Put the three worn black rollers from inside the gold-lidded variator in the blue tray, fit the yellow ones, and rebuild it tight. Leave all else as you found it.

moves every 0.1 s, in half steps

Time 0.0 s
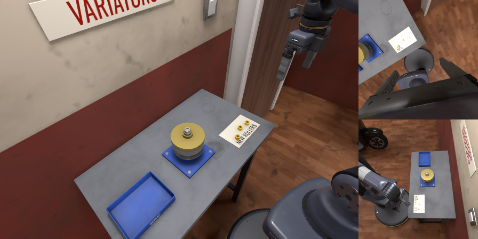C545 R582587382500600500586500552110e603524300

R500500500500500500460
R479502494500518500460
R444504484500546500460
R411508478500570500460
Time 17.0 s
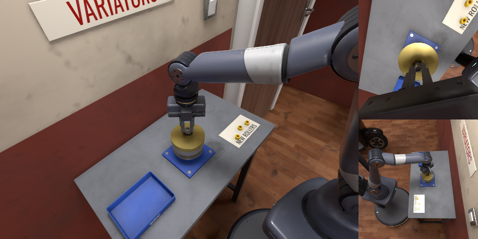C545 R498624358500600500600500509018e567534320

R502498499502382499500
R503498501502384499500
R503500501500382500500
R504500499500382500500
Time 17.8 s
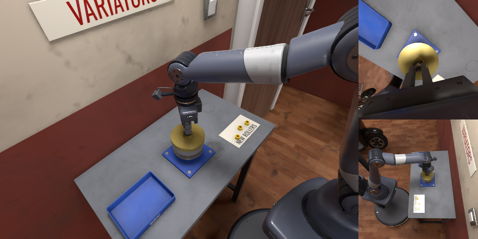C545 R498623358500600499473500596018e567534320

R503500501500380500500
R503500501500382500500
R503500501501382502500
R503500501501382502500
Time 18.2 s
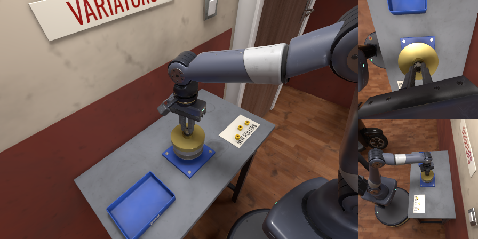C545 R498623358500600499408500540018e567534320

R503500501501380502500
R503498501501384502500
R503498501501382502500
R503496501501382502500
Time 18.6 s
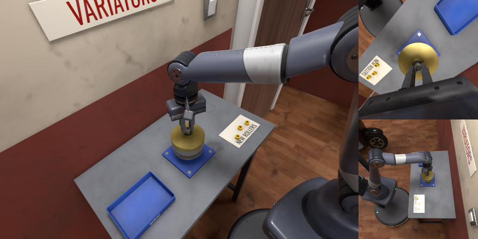C545 R498623358500600499411500455018e567534320

R503494501501388502500
R503494501501430502500
R503494501501476502500
hold
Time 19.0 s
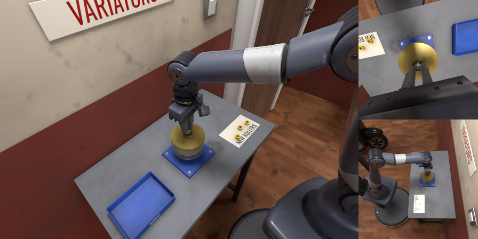C545 R498623358500600499437500422018e567534320

hold
R503494501501506502510
R503494501501516502509
R503498501500544500500
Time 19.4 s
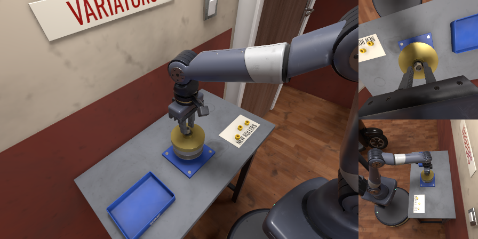C545 R498623358500600500430500429027e567534320

R502506499500576500500
R502506499500600500500
R502500499498610501500
R503498501498616501500
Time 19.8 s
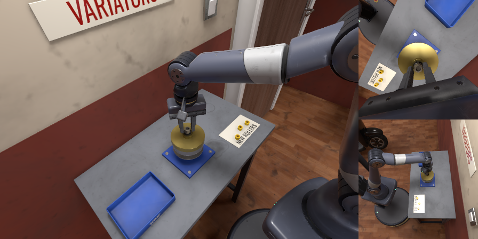C545 R498623358500600499400500495027e567534320

R503498501500620500500
R503500501500620500500
R502500499500616500500
R502498499500618500500
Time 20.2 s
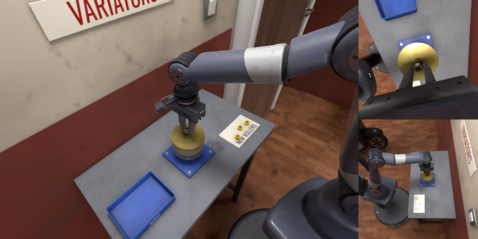C545 R498624358500600500433500574027e567534320

R502498499498620501500
R503498501498618501500
R504500499499616498500
R503500501499618498500
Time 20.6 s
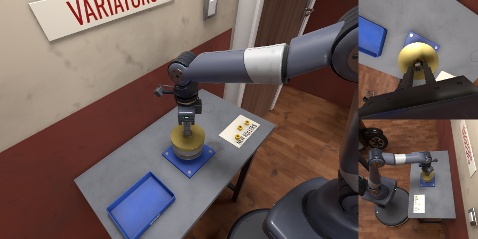C545 R498624358500600500515500599027e567534320

R502498499500620500500
R503498501498618501500
R503498501498618501500
R503500501500620500500
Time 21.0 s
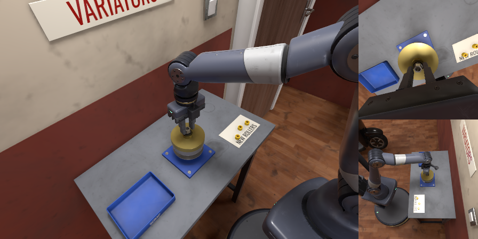C545 R498624358500600499586500551027e567534320

R502498499500618500500
R502498499500620500500
R503498501500618500500
R503500501500618500500
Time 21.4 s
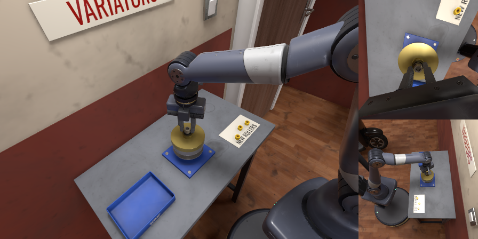C545 R498624358500600500594500466027e567534320

R502498499500620500500
R502498499500618500500
R503498501500610500500
R503500501498568501500
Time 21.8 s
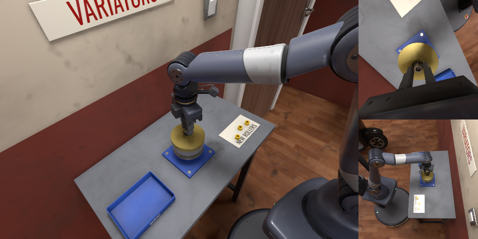C545 R498624358500600500540499408027e567534320

hold
hold
hold
R503498501503494501473
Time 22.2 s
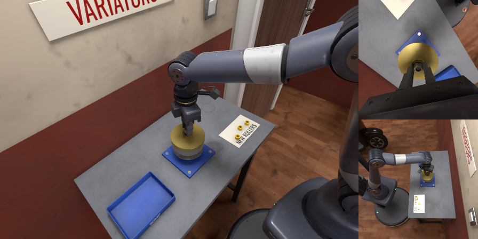C545 R498624358500600499536499407027e567534320

R503498501503484501500
R502498499500454500500
R502498499500426500500
R502498499500402500500
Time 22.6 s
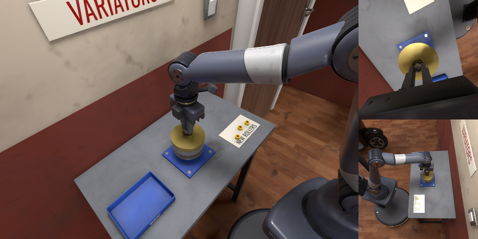C545 R498624358500600500570500429018e567534320

R502498499500386500500
R502498499500382500500
R502498499500382500500
R502498499500382500500
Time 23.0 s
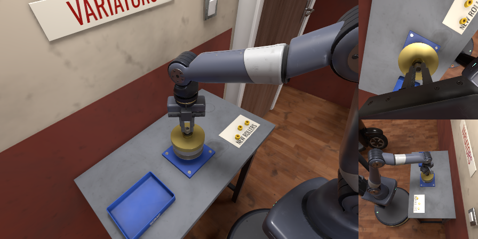C545 R498624358500600500600500509018e567534320

R502498499500382500500
R503498498500384500500
R503498498503380501500
R504498499503382501500
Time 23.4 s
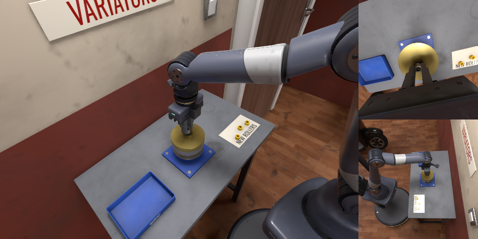C545 R498624358500600500566500575018e567534320

R504498499500380500500
R504498499500380500500
R504498499502380499500
R504498499502382499500
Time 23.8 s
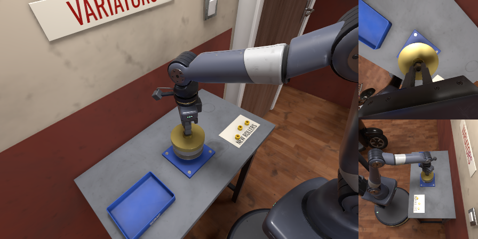C545 R498623358500600500484500599018e567534320

R504498499502382499500
R503498501502384499500
R503498501502384499500
R503498501501382502500
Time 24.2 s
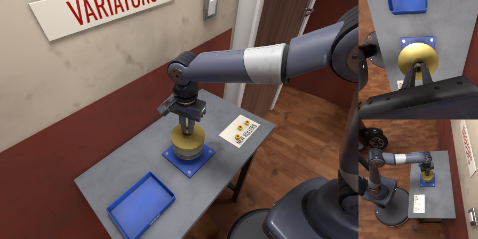C545 R498623358500600500413500550018e567534320

R503498501501382502500
R503496501503382501500
R503494501503382501500
R503494501501382502500
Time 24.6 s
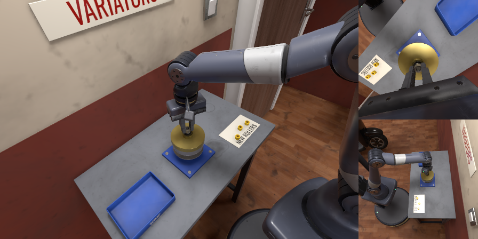C545 R498623358500600500411500454018e567534320

R503492501501392502500
R503492501501430502500
hold
hold
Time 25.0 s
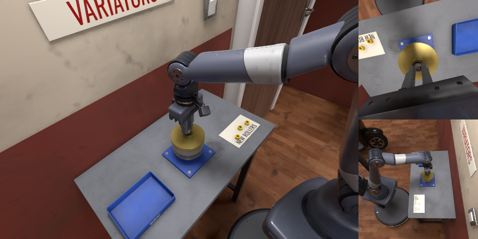C545 R498623358500600500437500422018e567534320

hold
R503492501501506502510
R503492501501516502509
R502498499500544500500
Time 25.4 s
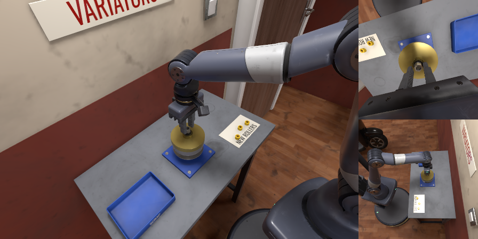C545 R498622358500600500430500429027e568534319

R502506499500576500500
R503504501500598500500
R504500499498612501500
R503500501498618501500
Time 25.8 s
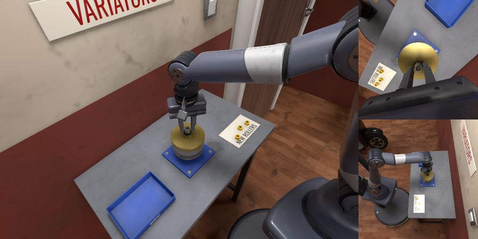C545 R498623358500600500400500496027e567534320

R502500499500620500500
R502500499500618500500
R502498499500616500500
R503498501498616501500
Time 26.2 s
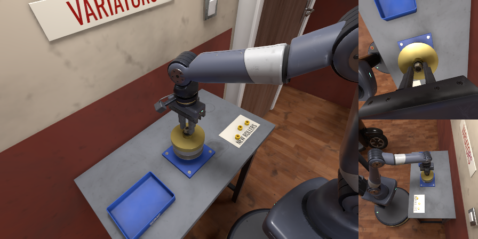C545 R498623358500600500434500575027e567534319

R503498501498618501500
R503498501500616500500
R502498499500618500500
R502500499498616501500
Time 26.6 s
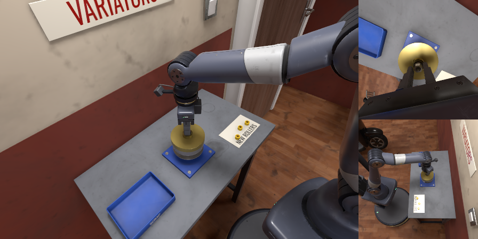C545 R498623358500600500515500599027e567534319

R503500501498618501500
R503498501498618501500
R503498501500616500500
R503498501500616500500
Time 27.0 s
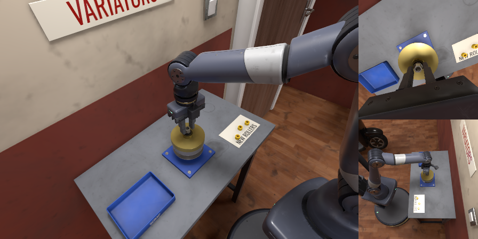C545 R498623358500600500586500551027e567534320

R502498499498618501500
R502498499498618501500
R503498501500616500500
R503500501500616500500
